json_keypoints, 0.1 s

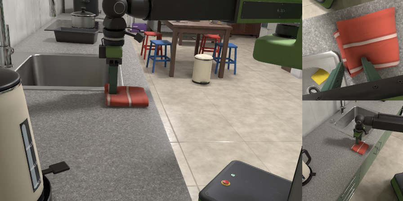R 388 749 937, 6 -5 -100, -72 69 -7, 46. Camera -272 1434 1261, 55 -75 -36, -79 -61 6
{"arm": {"points": [381.0, 755.1, 1056.6, 411.3, 726.4, 939.4, 364.2, 772.0, 934.5]}}

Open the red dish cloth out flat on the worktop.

{"arm": {"points": [378.3, 758.5, 1056.4, 406.1, 732.0, 939.2, 365.4, 771.4, 934.5]}}
